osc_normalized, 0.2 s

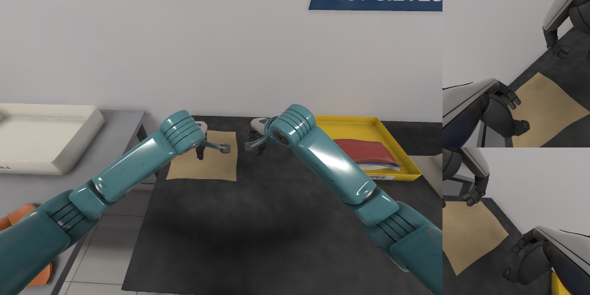R 553 -109 912, 8 1 -100, 98 16 8, 37, tips 15 21 124, 21 73 126, 4 73 125. L 537 62 913, 8 0 -100, -100 -1 -8, 37, tips 15 -21 124, 21 -73 125, 4 -73 125. Base. Head 0 48. Camera 150 0 1354, 67 0 -74, 0 -100 0

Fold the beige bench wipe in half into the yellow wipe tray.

[0.044, 0.098, -0.016, -0.001, -0.003, -0.023, -0.41, 0.000, -0.069, 0.001, 0.000, 0.066, 0.001, 0.000, 0.072, 0.000, 0.064, 0.099, -0.011, 0.000, -0.003, -0.023, -0.43, 0.000, 0.067, 0.001, 0.000, -0.072, 0.001, 0.000, -0.072, 0.000, 0.000, 0.000, 0.000, 0.000, 0.000]
